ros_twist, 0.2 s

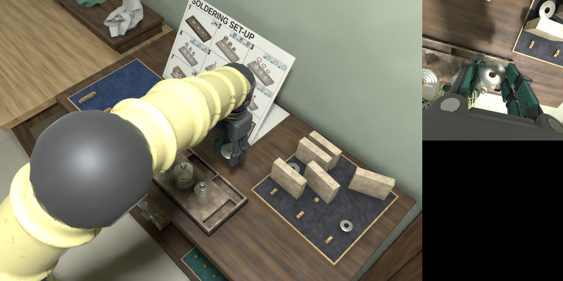R 704 -375 166, 0 0 -100, -19 -98 0, 44. Camera 199 -687 977, 49 36 -79, 60 -80 0

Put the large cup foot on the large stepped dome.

twist: {linear: {x: -0.065, y: 0.184, z: -0.001}, angular: {x: 0.00, y: 0.00, z: 0.00}}
gripper: {position: 0.042}
